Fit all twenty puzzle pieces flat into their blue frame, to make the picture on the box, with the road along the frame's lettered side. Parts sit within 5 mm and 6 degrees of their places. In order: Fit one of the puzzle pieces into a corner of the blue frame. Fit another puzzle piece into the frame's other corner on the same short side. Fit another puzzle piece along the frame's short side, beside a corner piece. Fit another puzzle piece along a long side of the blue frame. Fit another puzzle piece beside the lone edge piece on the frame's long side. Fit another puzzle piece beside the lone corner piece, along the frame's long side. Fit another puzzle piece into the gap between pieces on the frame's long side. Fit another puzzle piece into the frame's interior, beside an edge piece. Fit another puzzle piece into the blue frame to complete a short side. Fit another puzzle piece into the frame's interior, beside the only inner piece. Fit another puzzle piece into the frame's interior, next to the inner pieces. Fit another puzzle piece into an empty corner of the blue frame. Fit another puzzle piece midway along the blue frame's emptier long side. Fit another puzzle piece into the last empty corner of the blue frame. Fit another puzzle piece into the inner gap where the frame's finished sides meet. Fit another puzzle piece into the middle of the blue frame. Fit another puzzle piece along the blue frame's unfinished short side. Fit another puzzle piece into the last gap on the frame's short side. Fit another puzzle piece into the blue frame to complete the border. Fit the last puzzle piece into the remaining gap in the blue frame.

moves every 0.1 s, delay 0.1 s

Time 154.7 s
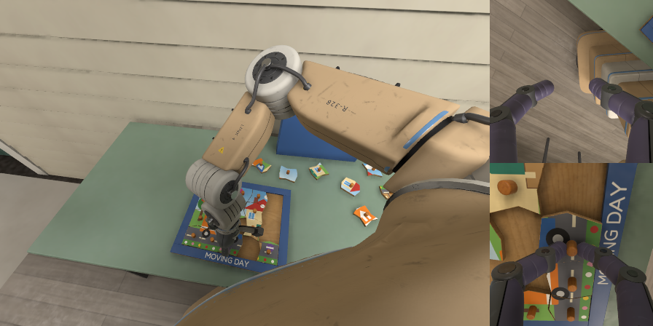C552 R491645292500600500478500402008t500488646i500512647e516542326 L400574258501600500588499548035t500526646i500474646e383492207 E469552

R499503499
hold
R501500500
hold
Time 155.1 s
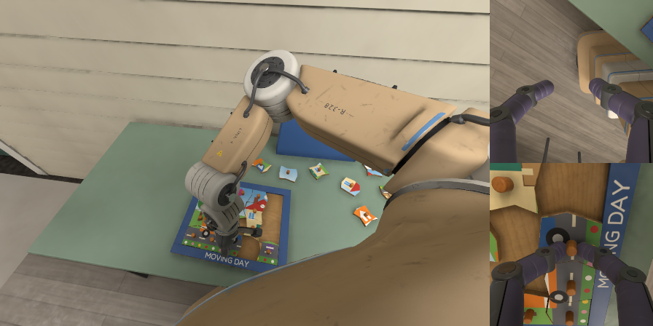C552 R490647292500600500479500402008t500488646i500512646e515543326 L400574258501600500588499548035t500526646i500474646e383492207 E469552

hold
Rt500503499i500495498
Rt500501500i500498500
Rt500499500i500501500
Rt500497500i500503500
Rt500494500i500505500
Rt500487500i500513500
Rt500490500i500510500
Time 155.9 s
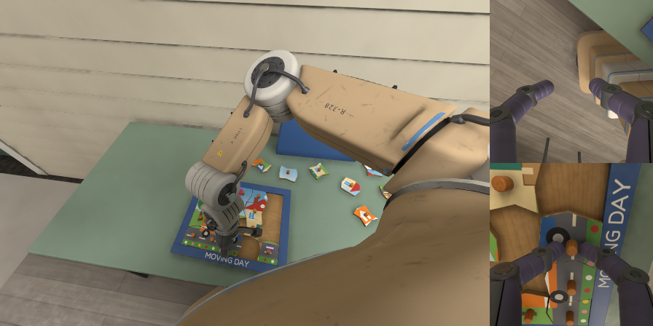C552 R490647293500600500479500402017t500483646i500516647e516543326 L400574258501600500588499548035t500526646i500474646e383492207 E469552

hold
hold
hold
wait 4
R501496500
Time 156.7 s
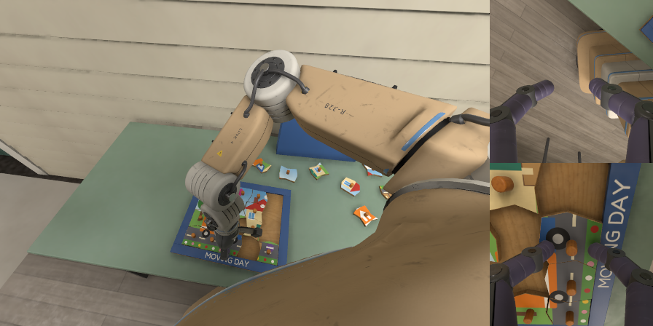C552 R490647292500600500479500402034t500475646i500525647e516543326 L400574258501600500588499548035t500526646i500474646e383492207 E469552

R501490500
R503484500
R511478501
R522477504
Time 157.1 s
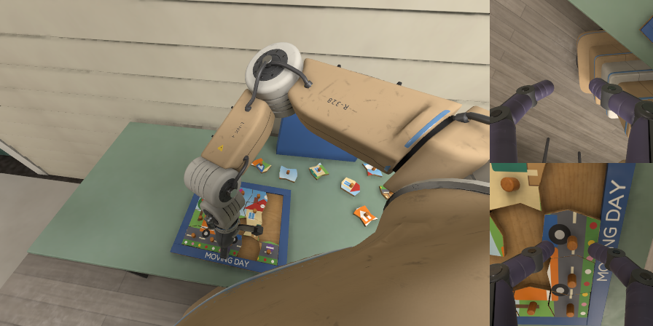C552 R491643293500600500479500402034t500475646i500525647e516541326 L400574258501600500588499548035t500526646i500474646e383492207 E469552

R539485510500501500500e526486517
R554494515
R562498518499501500500
R564499519e567507525
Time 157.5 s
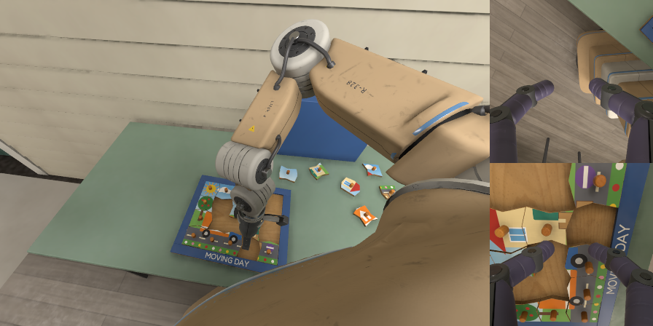C552 R508638297499600500478500402034t500475646i500525647e526536333 L400574258501600500588499548035t500526646i500474646e383492207 E469552

R565499520500501499500e582517521
R564500521500502499500e593518511
R565500524e603512498
R564500526e605504483
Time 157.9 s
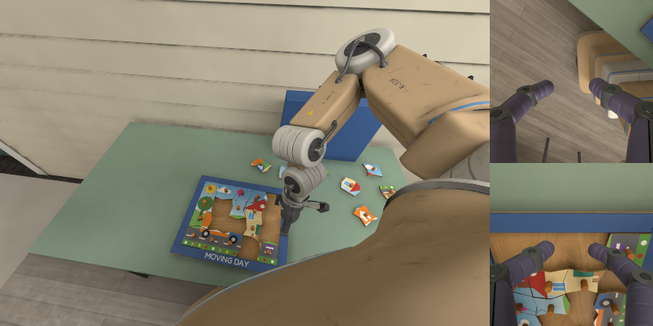C552 R534638306499600499476499403034t500474646i500525647e559541341 L400574257501600500588499548035t500526646i500474646e383492206 E469552

R563499526501501500500e603501466
R563499528501502500500
R561499528
R561499530
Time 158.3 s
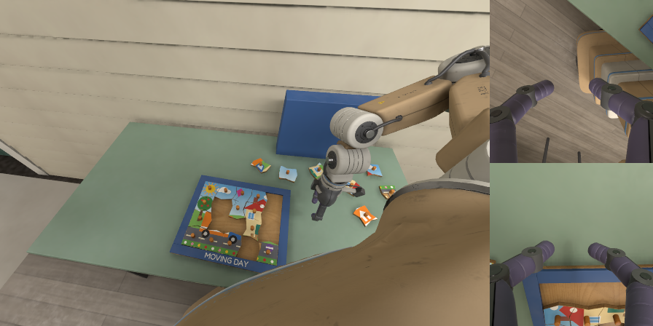C552 R559638317499600499474499403034t500474646i500525647e601541329 L400574258501600500588499548035t500526646i500474646e382492206 E469552

R560499531501501499500
R560499533
R557499533501501499500
R557499534
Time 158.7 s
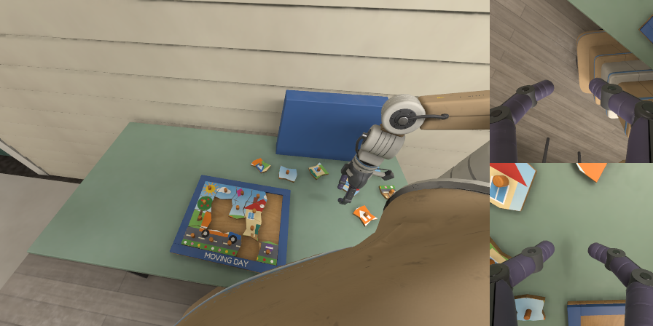C552 R584638331499600499473499404034t500474646i500525647e621539308 L400574258501600500588499548035t500526646i500474646e382492207 E469552

R555499535501501499500
R555498537
R554498538501501499500
R553498539
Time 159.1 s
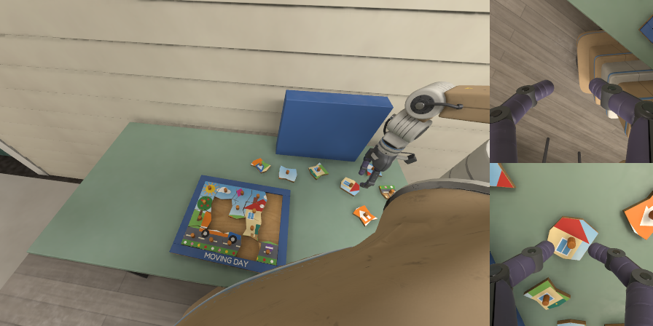C552 R607638346499600499471499404034t500474646i500525647e624539303 L400574258501600500588499548035t500526646i500474646e382492207 E469552

R550499539500501499500
R545499536
R533499528
R520498518
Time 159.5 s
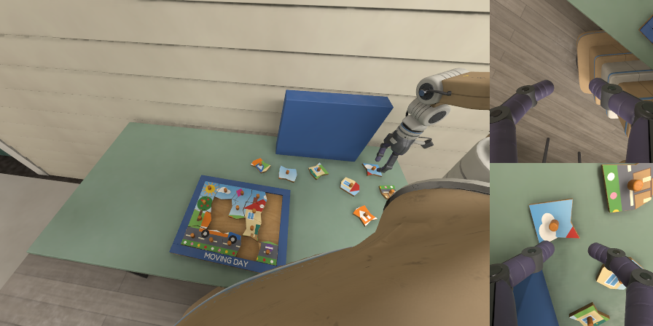C552 R627638361498600499470498405034t500474646i500525647e617540314 L400574258501600500588499548035t500526646i500474646e382492207 E469552

R508498509501500498500
hold
R499499499501500499500
R499499499e500496501
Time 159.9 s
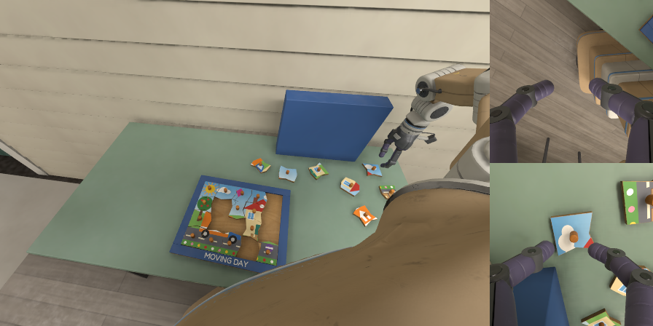C552 R631638364500600499470499405034t500474646i500525647e611542319 L400574257501600500588499548035t500526646i500474646e382492206 E469552

hold
hold
hold
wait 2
R498497498
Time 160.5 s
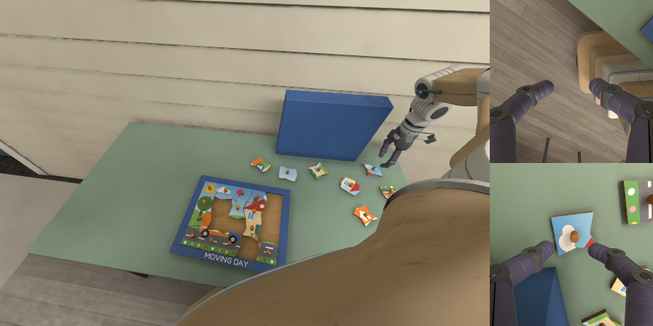C552 R631638364500600500470500405034t500474646i500525647e612541319 L400574258501600500588499548035t500526646i500474646e382492206 E469552

R497497498
hold
hold
hold
R498509497t500505500i500495500
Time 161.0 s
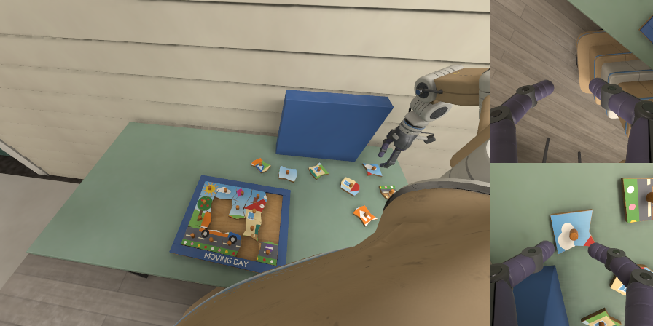C552 R630638364500600500470500405034t500474646i500525647e612541319 L400574258501600500588499548035t500526646i500474646e382492206 E469552

R497519496
R497523496t500505500i500495500
R498520497t500505500i500495500
R499513498t500505500i500495500
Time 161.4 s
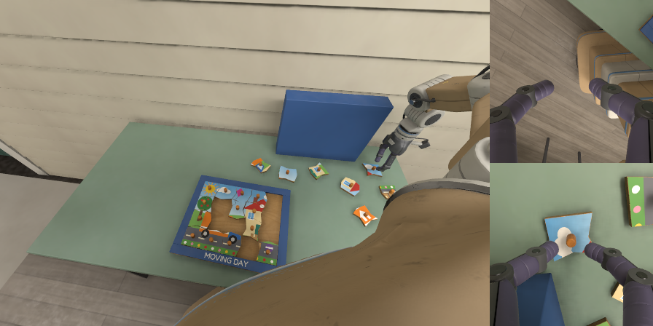C552 R629645363500600499470499405025t500479646i500521647e611543320 L400574258501600500588499548035t500526646i500474646e382492206 E469552

R499506499t500505500i500495500
Rt500505500i500495500
Rt500505500i500495500
Rt500505500i500495500
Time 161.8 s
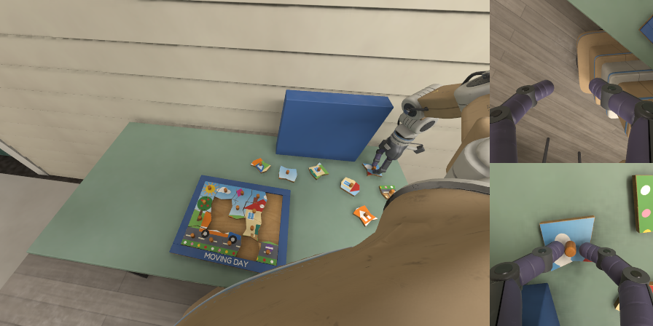C552 R629649363500600499470500405013t500485646i500515647e609546321 L400574258501600500588499548035t500526646i500474646e382492206 E469552

R500498499t500501500i500497500
Rt500503498i500494497
Rt500504498i500492497
Rt500506498i500492497
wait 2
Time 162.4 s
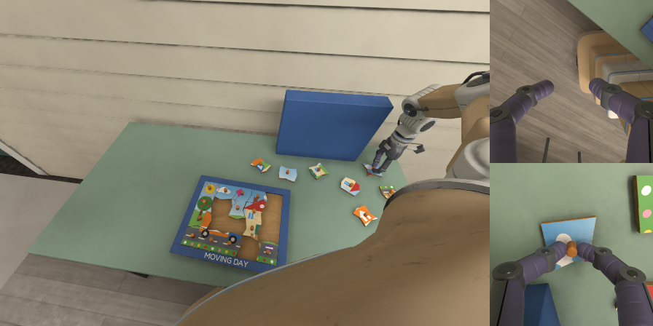C552 R629649363500600500470500405008t500488646i500512647e609546321 L400574258501600500588499548035t500526646i500474646e382492206 E469552

hold
R500492499
R499485498
R494478493
R486475485500501501500
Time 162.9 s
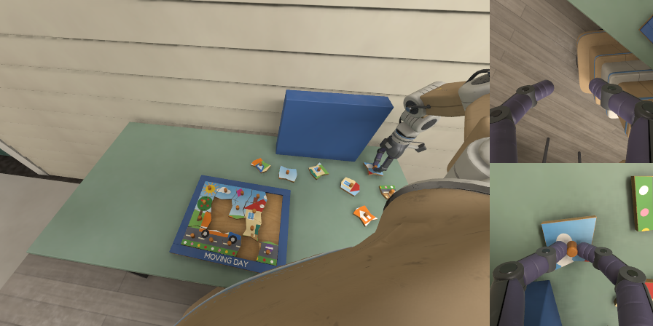C552 R629646363500600500470500405008t500488646i500512647e610544320 L400574258501600500588499548035t500526646i500474646e382492206 E469552

R473477473
R461482464500501500500
R453489460
R448494460
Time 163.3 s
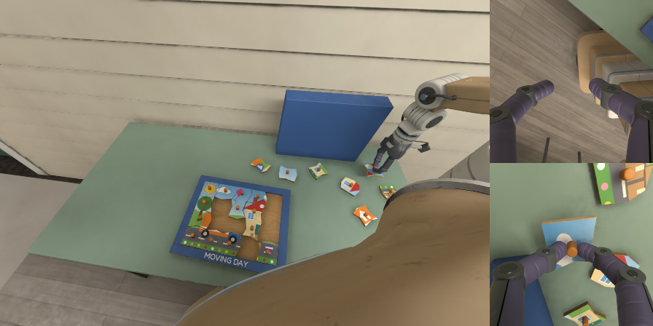C552 R619638354500600501469501405008t500488646i500512647e621539308 L400574258501600500588500548035t500526646i500474646e382492207 E469552

R445498463499501501500
R444499466499502501500
R442499469
R440499472499501501500
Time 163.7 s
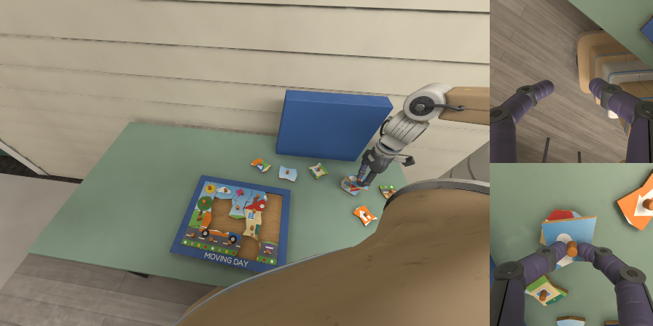C552 R598637340501600501468502405008t500488646i500512647e624539303 L400574258501600500588500548035t500526646i500474646e382492207 E469552

R437499476499501501500
R438499480499502501500
R437499485
R435499488499501501500
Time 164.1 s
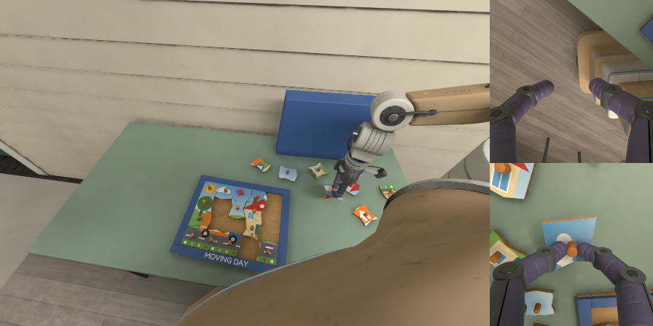C552 R573637331501600501466502406008t500488646i500512647e616540315 L400574258501600500588500548035t500526646i500474646e382492207 E469552

R436498492499501501500e441503545
R435498495
R438498500
R440499501499501501500
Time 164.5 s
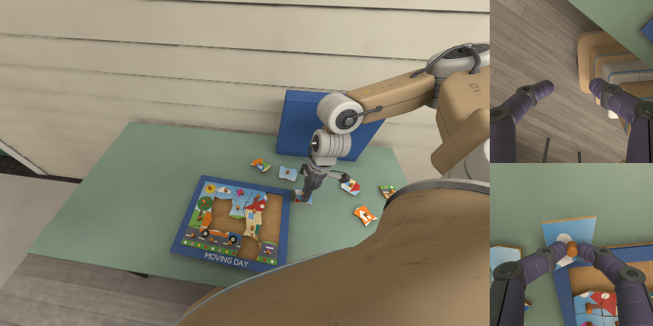C552 R547637328500600501465501406008t500488646i500512647e593541333 L400574258501600500588500548035t500526646i500474646e383492207 E469552

R455502502
R473505501500501500500
R487504501
hold
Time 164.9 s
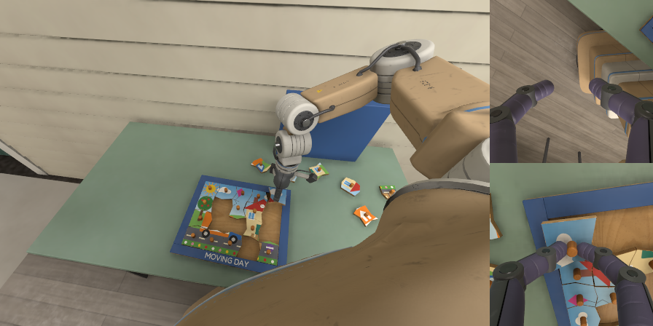C552 R528638329500600500464500407008t500488646i500512647e573544340 L400574257501600500588499548035t500526646i500474646e383492206 E469552

hold
hold
hold
hold
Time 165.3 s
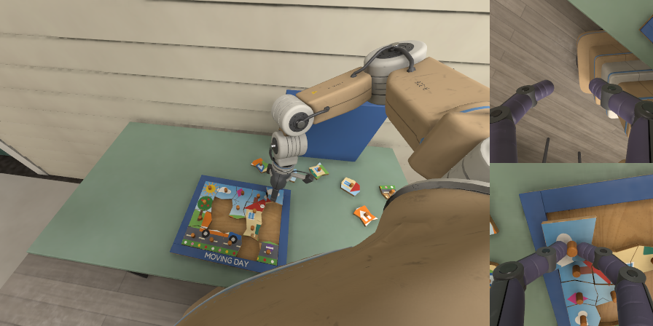C552 R527639329500600500463500407008t500488646i500512647e572544340 L400574257501600500588499548035t500526646i500474646e383492206 E469552

R502499500
hold
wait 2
R500499499
R500501499
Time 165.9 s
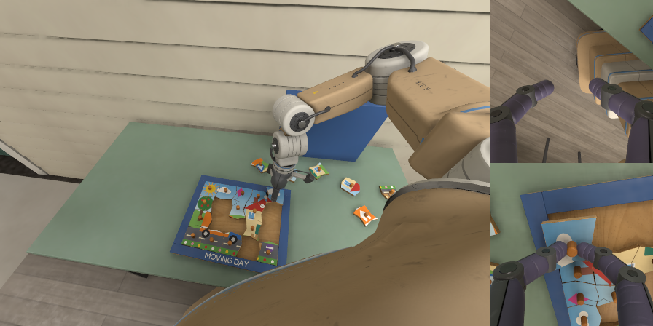C552 R527639329500600500463500407008t500488646i500512647e573544340 L400574257501600500588499548035t500526646i500474646e383492206 E469552

R501504499
R501505498
R501505498
R500504498
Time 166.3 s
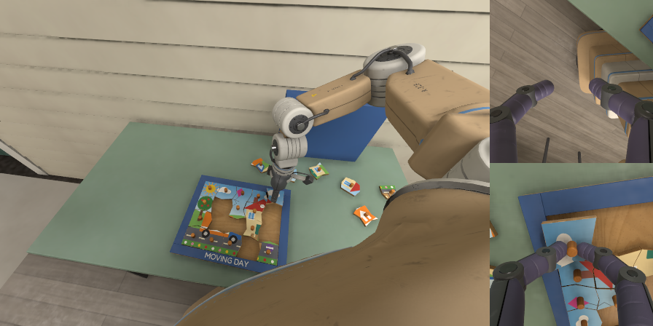C552 R527641329500600500463500407008t500488646i500512647e572545340 L400574257501600500588499548035t500526646i500474646e383492206 E469552

R501504498500499500500
R501504498
R501505499
R500505499
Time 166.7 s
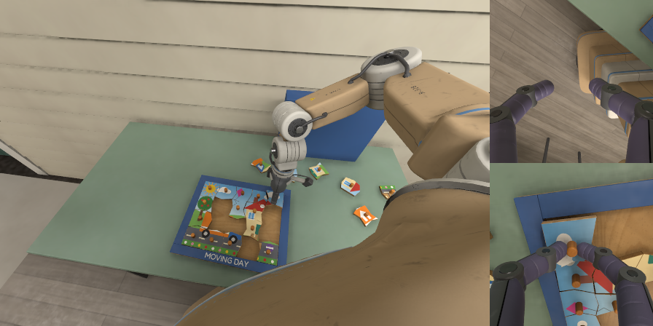C552 R527643329500600500464500407008t500488646i500512647e572547340 L400574257501600500588499548035t500526646i500474646e383492206 E469552

R500505499
R500504500
R500504500
R500504500500499501500
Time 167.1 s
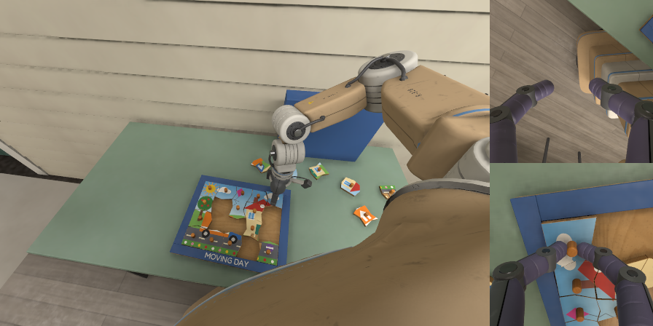C552 R527646329500600500464500407008t500488646i500512647e572548339 L400574258501600500588499548035t500526646i500474646e383492206 E469552

hold
R501500500
hold
R501500499
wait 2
Rt500502499i500497499
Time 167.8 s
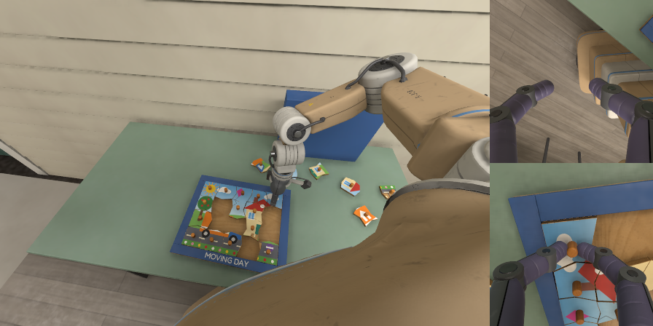C552 R527647329499600500465500406009t500488646i500513647e572549339 L400574258501600500588499548035t500526646i500474646e383492207 E469552

R501499499t500499500i500501500
Rt500498500i500502500
Rt500496500i500504500
R500498499t500488500i500511500
Rt500488500i500511500
R500493500
R501487500i500503500
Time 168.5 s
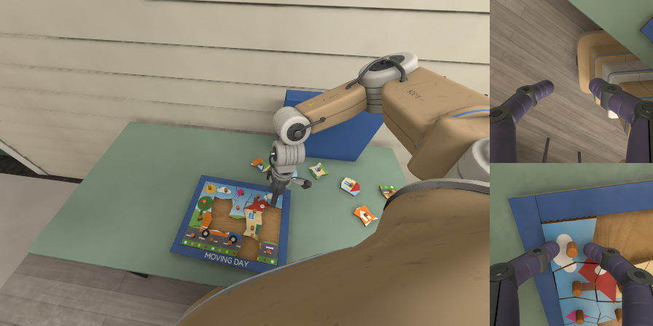C552 R527647329499600500465500406028t500477646i500522647e572549339 L400574257501600500588499548035t500526646i500474646e383492206 E469552

R503480504
R507476510500500499500e505482501
R515480525
R523489541
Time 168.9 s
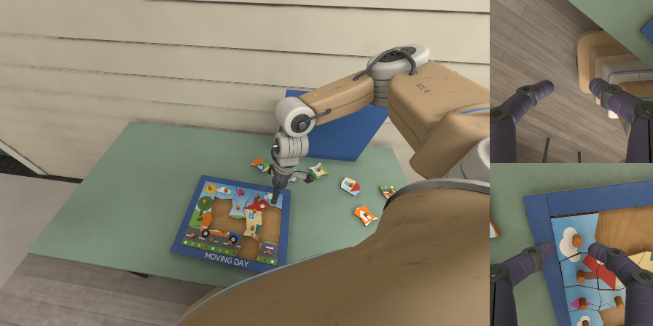C552 R529640331500600500465500406034t500474646i500525647e574544340 L400574258501600500588499548035t500526646i500474646e383492206 E469552

R530496551
R532498555500499500500
R527499545
R518499530
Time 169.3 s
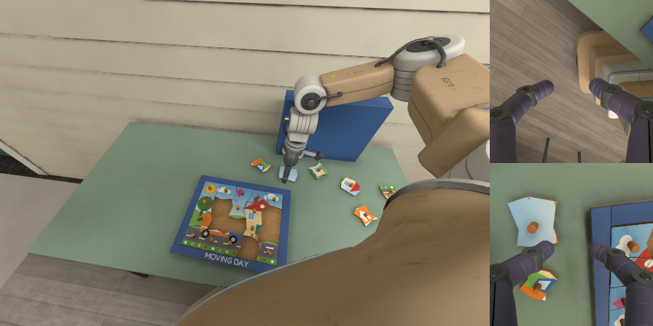C552 R539638351500600499466499406034t500474646i500525647e584541337 L400574258501600500588499548035t500526646i500474646e383492206 E469552

R509498515
R503498505
hold
hold
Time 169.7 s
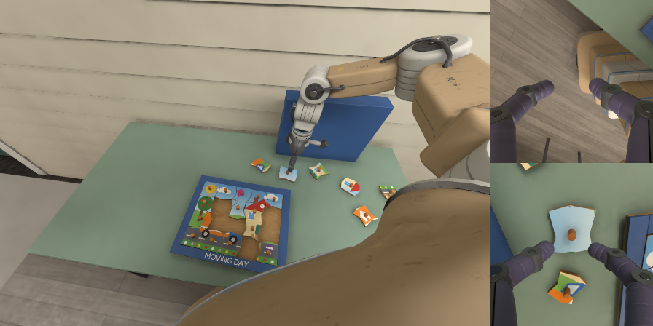C552 R544638359500600499466499406034t500474646i500525647e585540337 L400574257501600500588499548035t500526646i500474646e383492206 E469552

hold
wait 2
R499498498
hold
hold
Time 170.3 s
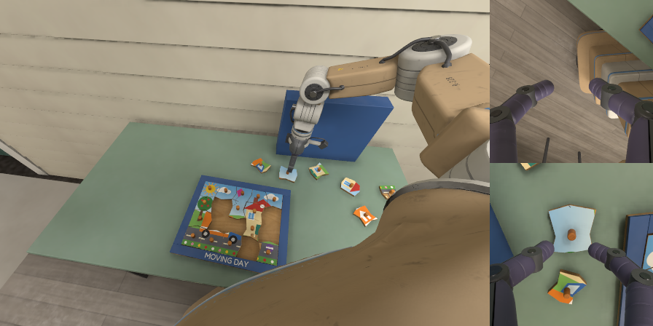C552 R544638359500600500466500406034t500474646i500525647e585540337 L400574257501600500588499548035t500526646i500474646e383492206 E469552

R500500499t500502500i500498500
R499510499t500505500i500494500
R498520499501499500500t500505500
R499524499t500505500i500494500
R499522499t500505500i500494500e490510502
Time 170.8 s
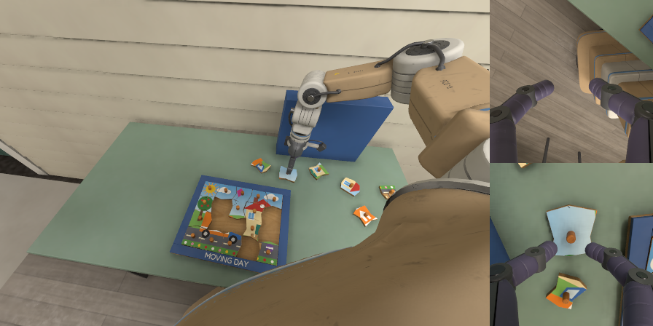C552 R544642359500600500466500406026t500478646i500521647e583543337 L400574257501600500588499548035t500526646i500474646e383492206 E469552

R500514499t500505500i500494500
R500507500t500505500i500494500
Rt500505500i500494500
Rt500505500i500494500
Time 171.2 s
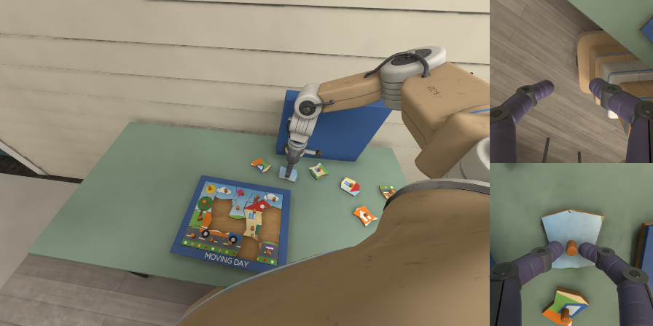C552 R544649359500600500467500406014t500484646i500514647e581546338 L400574257501600500588499548035t500526646i500474646e383492206 E469552

Rt500506500i500498500
Rt500503498i500494497
Rt500504498i500491496
hold
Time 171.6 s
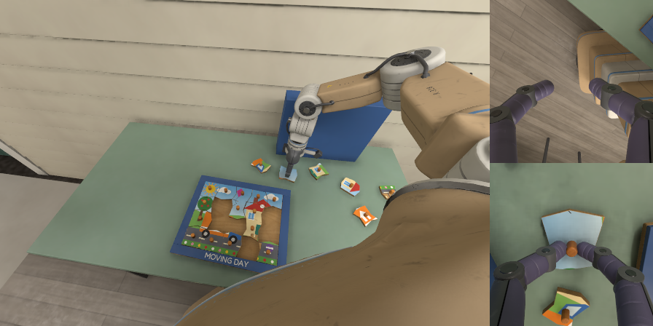C552 R544649359500600501467501406009t500488647i500513648e581546338 L400574257501600500588499548035t500526646i500474646e383492206 E469552

Rt500506498i500490497
Ri500491497
hold
hold
